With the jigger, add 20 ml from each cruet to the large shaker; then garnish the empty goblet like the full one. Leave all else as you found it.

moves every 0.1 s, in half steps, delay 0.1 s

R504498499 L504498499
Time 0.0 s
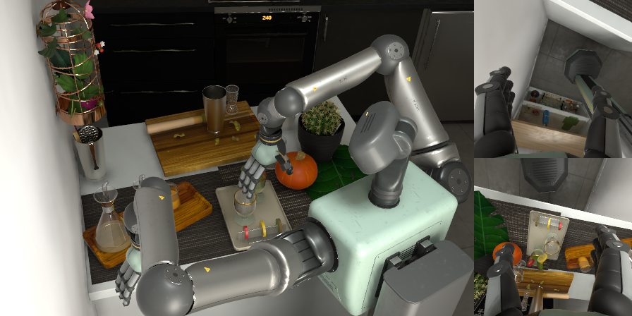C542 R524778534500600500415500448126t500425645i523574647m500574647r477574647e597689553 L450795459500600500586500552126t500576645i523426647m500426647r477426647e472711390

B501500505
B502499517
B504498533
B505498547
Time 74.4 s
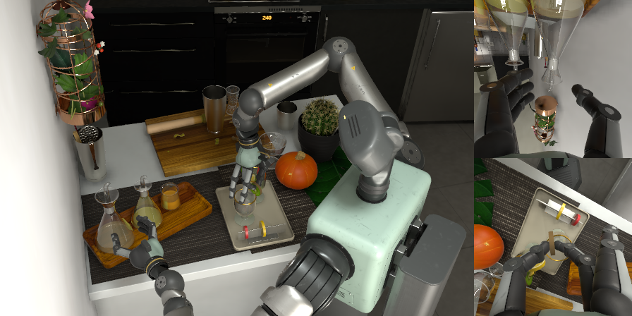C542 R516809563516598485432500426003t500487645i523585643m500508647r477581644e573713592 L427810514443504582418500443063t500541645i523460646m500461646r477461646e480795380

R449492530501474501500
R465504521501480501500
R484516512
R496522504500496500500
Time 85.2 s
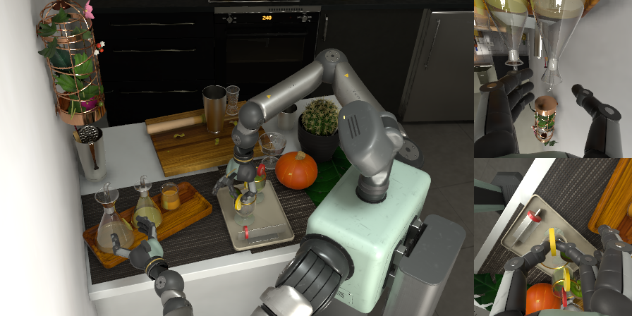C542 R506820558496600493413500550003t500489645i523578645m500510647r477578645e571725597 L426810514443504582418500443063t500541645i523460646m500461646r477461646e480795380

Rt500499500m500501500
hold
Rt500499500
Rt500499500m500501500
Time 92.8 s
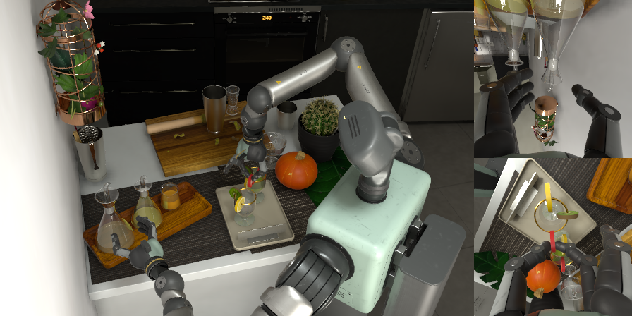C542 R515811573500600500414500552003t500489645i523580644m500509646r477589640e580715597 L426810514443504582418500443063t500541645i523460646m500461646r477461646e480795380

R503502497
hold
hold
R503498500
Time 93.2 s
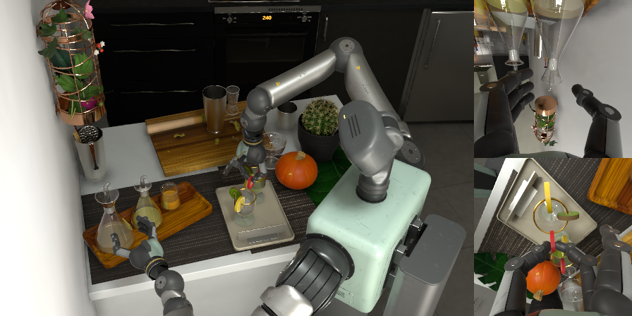C542 R514812573500600501414500552003t500489645i523580644m500509646r477589640e580716597 L426810514443504582418500443063t500541645i523460646m500461646r477461646e480795380

R503500500
R503508497
R503516494501502501500
R504522496
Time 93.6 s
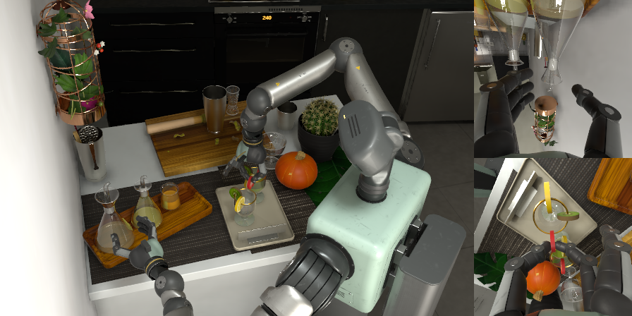C542 R514813573500600500414500552003t500489645i523580644m500509646r477589640e580716597 L426810514443504582418500443063t500541645i523460646m500461646r477461646e480795380

R503524497
R501524499
R503522500
R503520500
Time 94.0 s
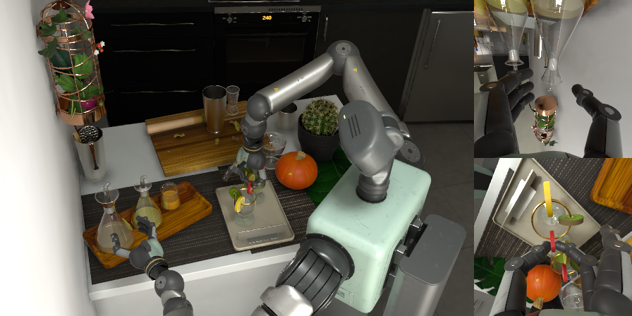C542 R514818572500600501415499552003t500489645i523580644m500509646r477589640e578719598 L426810514443504582418500443063t500541645i523460646m500461646r477461646e480795380

R503516500t500504498i500499500m500494498
R503508500500500500500t500501499m500498499
Rt500499500i500501500m500501500
Ri500501500
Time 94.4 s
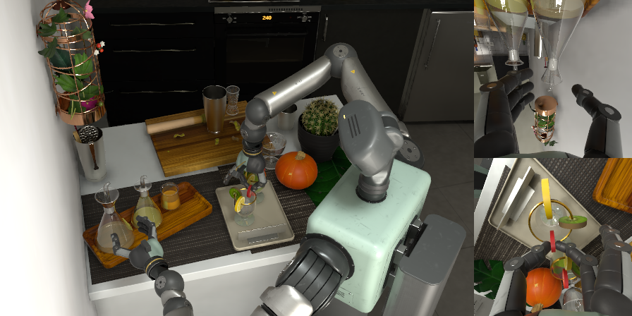C542 R514822572500600501415499552003t500489644i523579645m500510646r477589640e577721598 L426810514443504582418500443063t500541645i523460646m500461646r477461646e480795380

Rt500499500m500501500
Rt500499500
Rt500497500m500503500
Rt500492500i500507496m500507500r500505497
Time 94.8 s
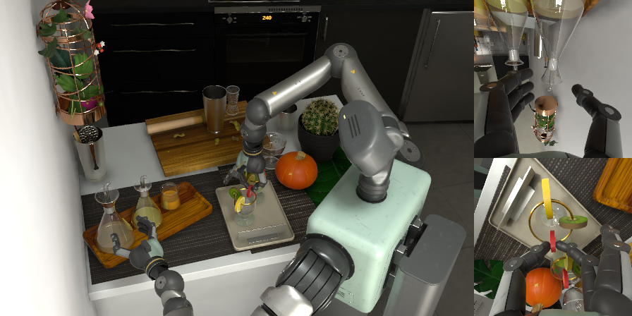C542 R515822572500600501415499552007t500487645i523580644m500512646r477589640e577721598 L426810514443504582418500443063t500541645i523460646m500461646r477461646e480795380

Rt500492500i500512493m500507500r500507495
Ri500516489r500509493
Ri500514490
Ri500510492r500507494
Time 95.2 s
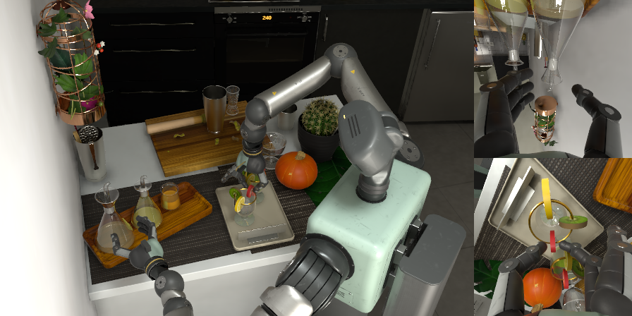C542 R515822572500600501415499552020t500480645i523591638m500518646r477594636e577721598 L426810514443504582418500443063t500541645i523460646m500461646r477461646e480795380

R501494499i500507495m500501500r500507494
R501476499
R501456499i500502498e506474492
R499444493500496500500
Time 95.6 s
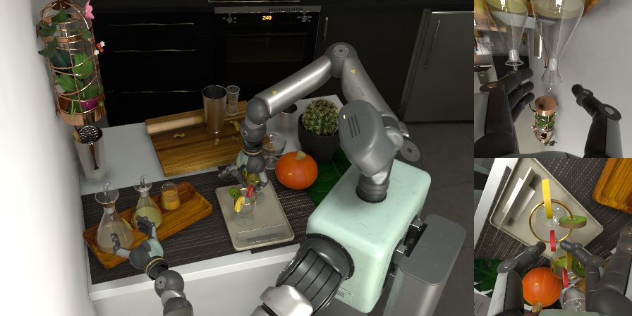C542 R514820572500600501415499552023t500479645i523602630m500519646r477601631e578720598 L426810514443504582418500443063t500541645i523460646m500461646r477461646e480795380

R495442483500492500500
R487440471500486500500
R482438465500482500500
R478436461500480500500e477460466
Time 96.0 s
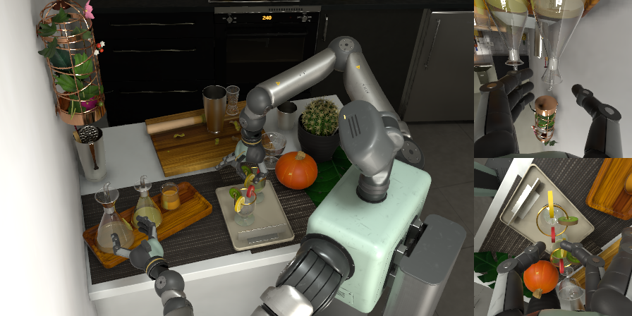C542 R513808569499600501412499547023t500479645i523602629m500520646r477602629e578714595 L427810514443504582418500443063t500541645i523460646m500461646r477461646e480795380

R478438461500480500500e479450459
R482444465500484500500e483448458
R487454471500486500500e484460465
R492468480499490499500
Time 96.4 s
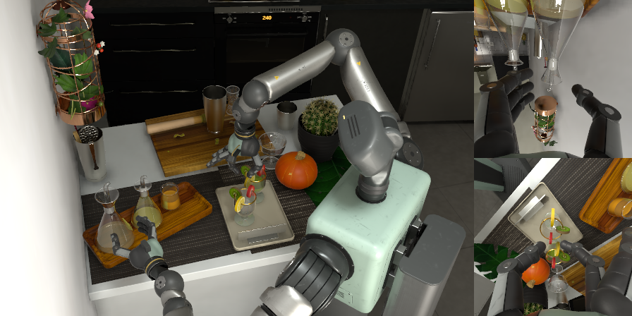C542 R507795561499600501406499534023t500479645i523602629m500520646r477602629e575703587 L426810513443504582418500443063t500541645i523460646m500461646r477461646e480795380

R495478488499494499500
R497486494500496500500
R500492497
hold
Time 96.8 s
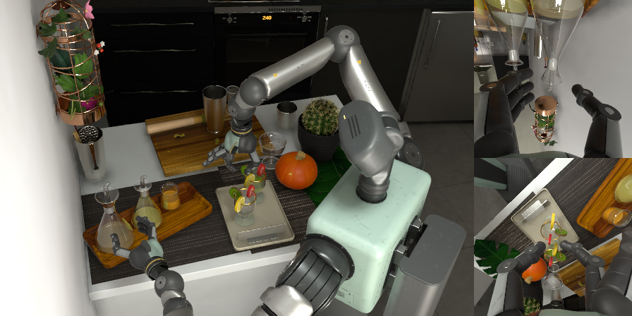C542 R505789557500600501404500529023t500479645i523602629m500520646r477602629e573700584 L426810514443504582418500443063t500541645i523460646m500461646r477461646e480795380

hold
hold
hold
hold
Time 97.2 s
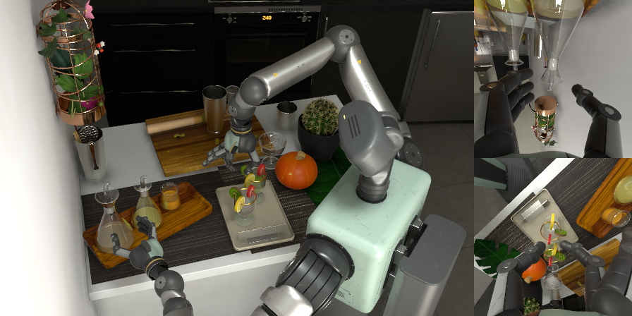C542 R505789557500600501404500529023t500479645i523602629m500520646r477602629e573700584 L426810513443504582418500443063t500541645i523460646m500461646r477461646e480795380

hold
hold
hold
hold
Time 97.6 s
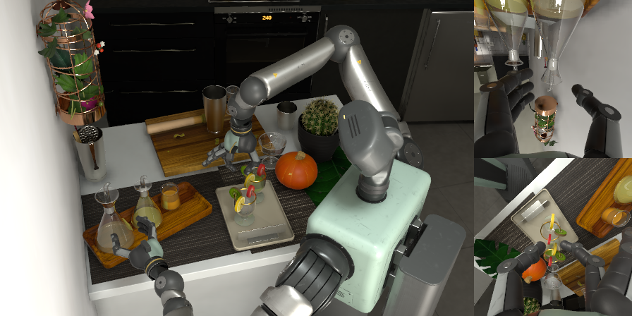C542 R505789557500600501404500529023t500479645i523602629m500520646r477602629e573700584 L426810513443504582418500443063t500541645i523460646m500461646r477461646e480795380

hold
hold
hold
hold
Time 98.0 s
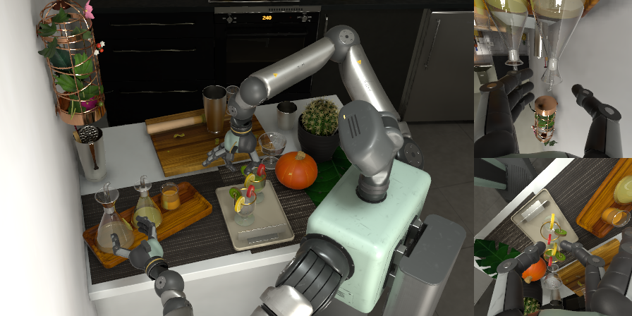C542 R505789557500600501404500529023t500479645i523602629m500520646r477602629e573700584 L426810513443504582418500443063t500541645i523460646m500461646r477461646e480795380

hold
hold
hold
hold
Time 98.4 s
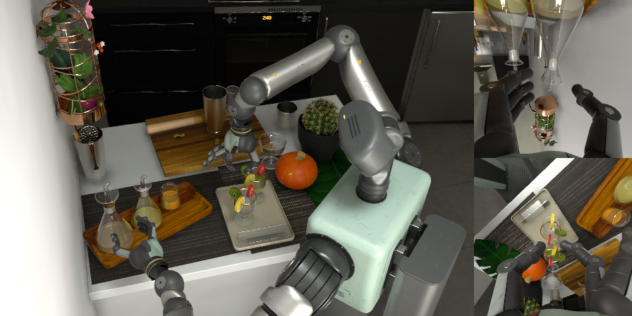C542 R505789557500600501404500529023t500479645i523602629m500520646r477602629e573700584 L426810513443504582418500443063t500541645i523460646m500461646r477461646e480795380

done
